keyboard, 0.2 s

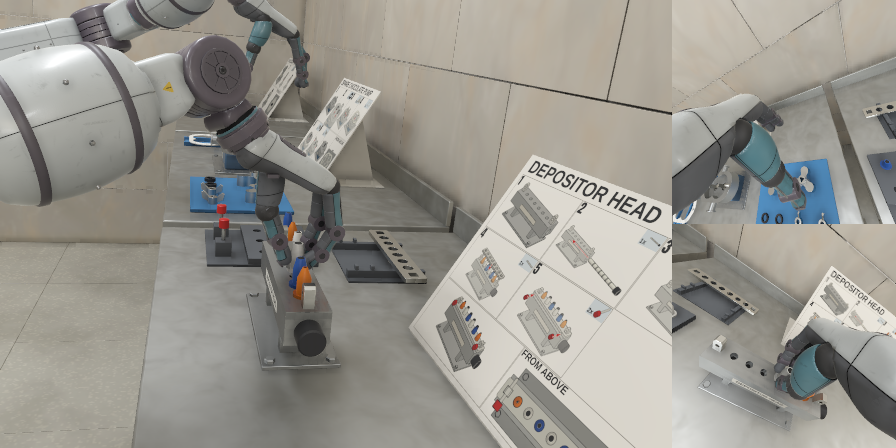R -29 278 770, 3 100 2, 97 -3 22, 5, tips 22 45 153, 34 69 154, 9 73 154. L -125 101 1350, 0 100 0, -85 0 -53, 119, tips 21 13 152, 30 -130 154, 6 -130 154. Camera 399, 3 29 96, 100 -9 0

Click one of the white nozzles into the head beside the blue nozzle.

R> f8 x5
